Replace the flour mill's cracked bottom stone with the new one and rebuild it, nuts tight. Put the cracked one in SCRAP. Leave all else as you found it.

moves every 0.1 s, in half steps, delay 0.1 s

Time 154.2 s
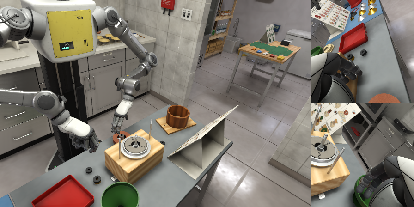C534 R442652389500600500599500486041t514522634i526579635m507579635r489543571e332578375 L465686469500600500537500593104t508514631i525384633m507383633r489383629e498631576

L499492501
hold
hold
hold
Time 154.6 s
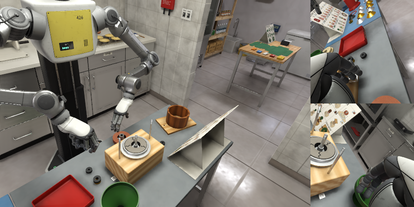C534 R442651389500600500599500486041t514522634i526579635m507579635r489543571e332578375 L465684469500600500539500592104t508514631i525384633m507383633r489383629e499629575

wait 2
Lt500499501i500501501m500501501r499512501
Lt500497501i500502501m500503501r499546495
Lt500496502i500503502m500504502r500569466
Lr501556447
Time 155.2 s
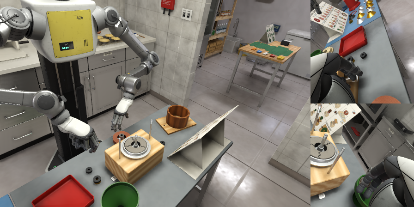C534 R442651389500600500599500486041t514522634i526579635m507579635r489543571e332578375 L465684469500600500539500592104t508513632i525385634m507385634r488416628e500629575

Lm500502501r502525455
hold
Lr501501493
Rt500501500m500499500 Lt500498501i500502501r500499494
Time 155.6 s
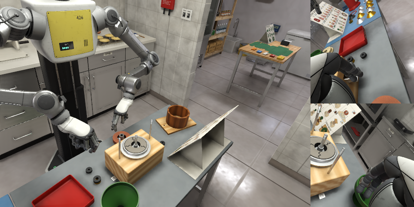C534 R442651389500600500599500486041t514522634i526579635m507579635r489543571e332578375 L465684469500600500539500592104t509510633i525387635m507387635r489457576e500629575

L507492490t501494501i500506501m500504500
Rt501506499i499498500m500497499 L521480472t501491501i500509501m500507500
R505502514500494500500t500502500i500499500m500498500 L537458452501502501500t502490501i500509500m500510500
R517510533500488500500t500503500i500499500 L549434435501504501500t501493500m500511500
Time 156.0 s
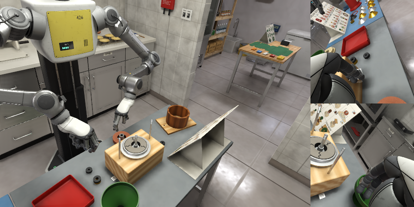C534 R442651389500600500599500486036t514525634i525578635m506577635r489543571e332578375 L467681465500600500539500592093t510504634i525396637m507393635r489456571e501628572

R537518559499476501500t500508498i500496499m500496499r500500498 L554414427501506501500i500505499m500511500
R550522585499462501500t500501500i500499500m500499500r500500501 L556404425499506501500t501498498i500507499m500511500
R561520602497448500500t500497500m500501500r500500501 L557404424499508501500t501495500i500510500m500510500
R563518611499436499500t499495501 L557408424500508503500t501491500i501510500m500510500
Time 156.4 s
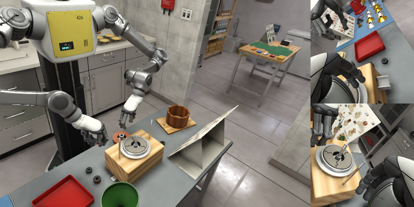C534 R450656402500600499600501508030t515529633i526576635m506574635r489543571e341583374 L479664449499600500543500590075t511497634i525405635m507407635r489456571e513617557

R565518612499430499500 L562420417501508501500t502490500i500511500m500511500
R563520611499430499500e636474504 L568434409501506501500t502490500i500511500m500511500
R561528608500434497500e640472514 L568464406499506501500t502490500i500511500m500505500
R559536604500438497500e639476525 L565500408499506501500t502490500i500505500m500505500
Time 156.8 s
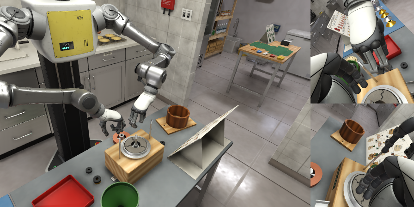C534 R464661425501600498584500554035t514525634i526576635m506576635r489543571e365582374 L493649430498600502548500588049t513485634i525419636m507420635r489456571e520603539

R549548586500448497500 L557542418499506501500t500501500i500501500m500501500
R534558559499464499500 L549578432500506500500t500489498i499507499m500509498r500500499
R516554532500480500500 L535602450499504499500t500499500i500502500m500501500r500501500
R502544514501492499500 L521610469499504499500t501496500
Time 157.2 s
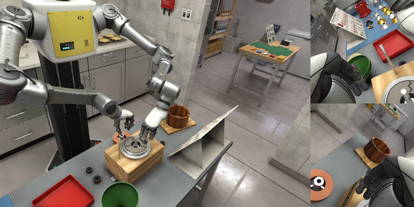C534 R474672440503600498562500579035t514525634i526576635m506576635r489543571e390580380 L505659413495600502552501585034t514476633i525426635m507426634r489456571e516601521

R498526504 L507592487t500492499i500503499m500502499
R496510501 L500564500t502477494i499511497m499511496r500500497
L498536504t500501500i500498500m500499500r500499500
Lt498508502m500494502r500500501
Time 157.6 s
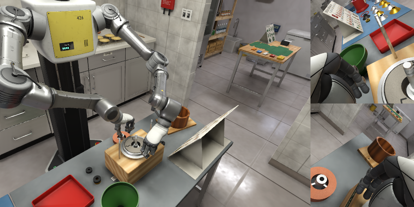C534 R474677441503600499560499580035t514525634i526576635m506576635r489543571e393583382 L507676410495600502554501584014t517462631i525432633m506432633r489457570e509608514

Lr500500502
hold
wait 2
L497498503
hold
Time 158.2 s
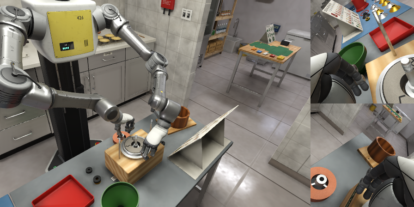C534 R474677441503600499560499580035t514525634i526576635m506576635r489543571e392584382 L507677410496600502553501584035t514475634i525424635m507424635r489457571e508609514

L496498501
hold
hold
R498500504 L497500503
R499510501 L497508506
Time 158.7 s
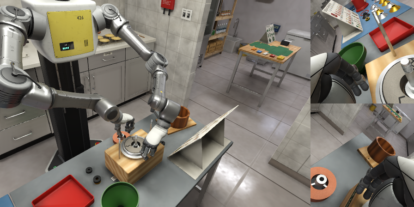C534 R474677441503600498560499580035t514525634i526576635m506576635r489543571e392584382 L506677410496600502553501584035t514475634i525424635m507424635r489457571e508609513

R499520501 L496520507
R499528501 L497528506
R499528501 L497526503
R497518500 L499514501
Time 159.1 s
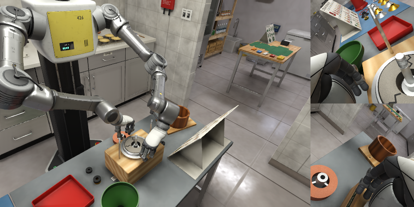C534 R474681441503600499560499580035t514525634i526576635m506576635r489543571e393586383 L506681411496600502554501584035t514475634i525424635m507424635r489457571e507611513

hold
L497498503
hold
hold
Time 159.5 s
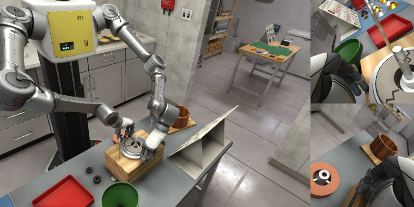C534 R474683441503600499560499580035t514525634i526576635m506576635r489543571e393588384 L506683411496600502553501584035t514475634i525424635m507424635r489457571e506611513

R503498500 L496498504
R506498497 L491498508
R506498495 L490498510
R504498496 L491498511
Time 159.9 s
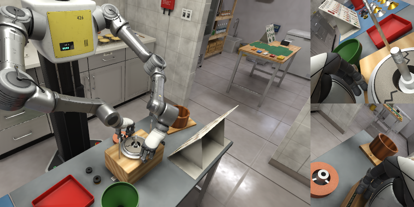C534 R475683440503600499560499580035t514525634i526576635m506576635r489543571e394587384 L505684411496600501553501585035t514475634i525424635m507424635r489457571e506612514

R504498496 L490498510
R504498496 L490498510i501501500
R504498496
Rm499498500 L490500510
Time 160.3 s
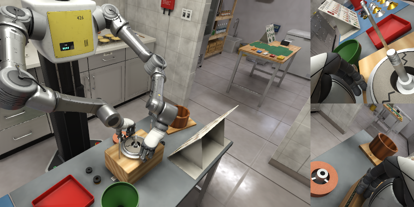C534 R475683440503600499560499580035t514526634i526576635m508577635r489543571e395586384 L505683412497600501554501584034t515474634i525423635m507424635r489457571e507612515

R504498496 Lt500502500
Li502502500
Rt500499500
Lt499503501
Rt500498500m498497500
Lt499503501
R506496495t500498501 L490500510t499504500i502502500
R506484495 L490486510
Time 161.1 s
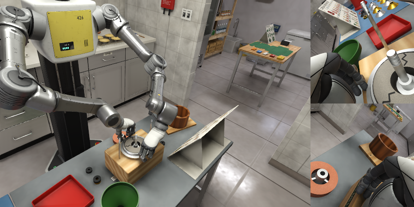C534 R475683440503600499560499580035t514526634i526576635m507577636r489543571e395586384 L505683412497600501553501585034t515474634i525423636m507424635r489457571e507612515

R506472495 L490472510
R504458496 L490460510
R504452496m498496499 L488456508i502502499
R506440495 L488446508
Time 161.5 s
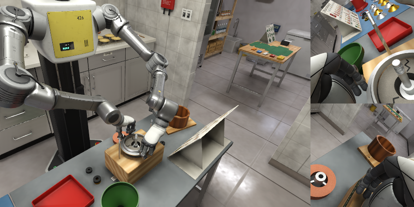C534 R475678440503600499560499580035t515526634i526576635m507578636r489543571e394584383 L505677412497600501553501585035t514475634i525424636m507424635r489457571e509610517

R506432492m497495498 L490438507
R506426492499500499500t500497500 L491434508
R503430494 L487438510
R494438503t499496500 L478446518
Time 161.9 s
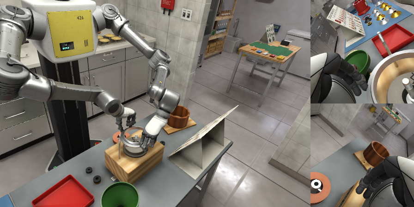C534 R475665440503600499559499580035t515526634i526576635m507578636r489543571e393576381 L505664412497600501553501585035t514475634i526424635m507424635r489457571e512606518

R483448511m498494498e489470491 L465454527t500502501
R468460525e483482491 L452466540
R461468534 L445474549i501501500
R459474541 L443480556
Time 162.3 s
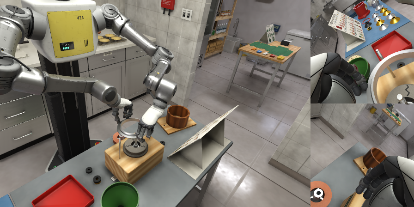C534 R470656445503600499559499580035t514526634i526576635m507577636r489543571e390570378 L499655417497600501553501585035t514475635i526424635m507424635r489457571e516603523

R459480544m499494498 L445486561t500502500
R463484548 L447490564e511504547
R466488551 L450494567i502501500
R473492556 L456496569
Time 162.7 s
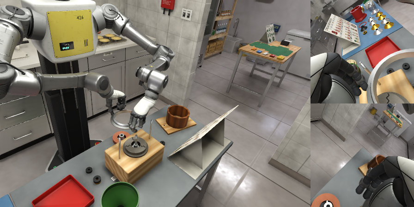C534 R460653456503600499560499580035t514525634i526576635m507576635r489543571e385575377 L490652428497600501553501585035t514475634i525424635m507424635r489457571e518604533

R479494559m498494498 L463500574
R486498560 L470502576t500502500
R493502562 L477506577
R504508562 L488512577i501502500
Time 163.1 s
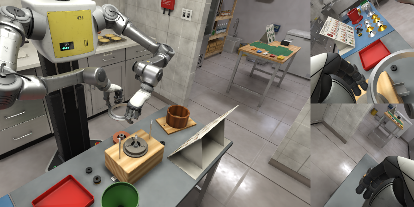C534 R455652469502600499560499580035t514525634i526576635m507576635r489543571e387584380 L485651442497600500553501585035t514475634i526423635m507424635r489457571e520605545

R514512561 L499516575
R524516557m498495498 L509522571
R531522553 L515528568
R540528548 L522532561
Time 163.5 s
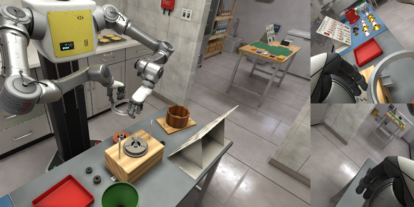C534 R457656483502600499559500580035t514525634i526576635m507576635r489543571e395595387 L487655456497600500553501585035t514475634i526424636m507424635r489457571e520605560

R543530542 L527534557
R546534534 L531538550
R547538530t500498500 L533542546
R549542525 L533546541
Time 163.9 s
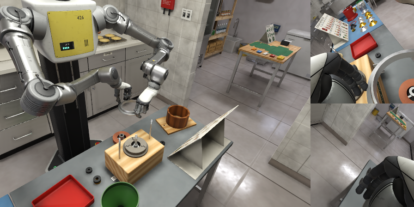C534 R465663493502600499559500581035t514525634i526576635m506576635r489543571e405602397 L495662466497600501553501585035t514475634i525424636m507424635r489457571e519603571

R548544521t500499500e530520538 L534548539t500501500
R546546517 L533550535
R546548514 L532554531
R544552511 L528558526
